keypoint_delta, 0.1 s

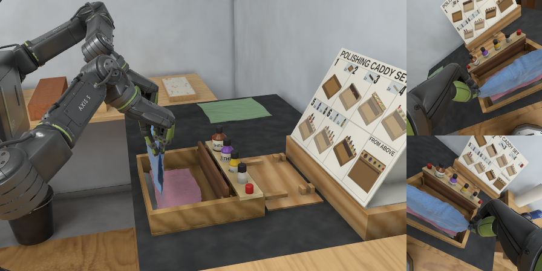R -119 398 879, -1 100 5, 97 0 23, 0, tips 16 39 126, 18 52 126, 6 45 62, -10 43 56, -22 42 51. L -172 394 1091, 3 100 -5, -97 1 -25, 0, tips 15 -38 125, 16 -53 126, 6 -45 63, -10 -43 56, -22 -42 51. Base. Camera 591, -2 39 92, 100 5 0

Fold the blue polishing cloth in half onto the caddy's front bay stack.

R500498500t501515495i501486496m500500500r500500500l501499500 L500499500t501485495i502514495m500500500r500500500l500500500 B500500500
